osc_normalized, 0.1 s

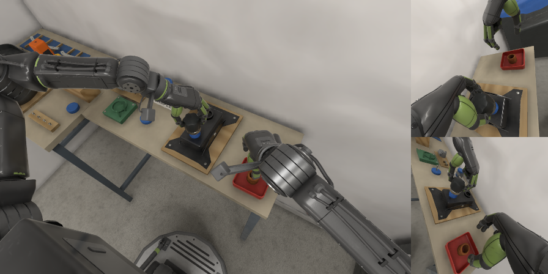R 439 -118 149, 1 0 -100, 82 57 1, 62, tips 15 8 124, 24 85 126, 7 85 125, -10 40 66, -21 39 59. L 481 94 135, -1 0 -100, -67 75 1, 44, tips 18 -17 125, 24 -76 126, 5 -76 125, -10 -42 56, -22 -41 51. Base. Camera 200 -170 664, 41 32 -85, 50 -86 -8

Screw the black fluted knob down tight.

[0.000, 0.000, 0.000, 0.000, 0.000, 0.000, -0.29, 0.000, 0.000, 0.000, 0.000, 0.000, 0.000, 0.000, 0.000, 0.000, 0.000, 0.000, 0.000, 0.000, 0.000, 0.000, 0.002, 0.001, 0.000, 0.002, 0.002, -0.249, 0.42, -0.008, 0.000, 0.004, 0.000, 0.000, 0.000, 0.000, 0.000, 0.000, 0.000, 0.000, 0.000, 0.000, 0.000, 0.000, 0.000, 0.000, 0.000]
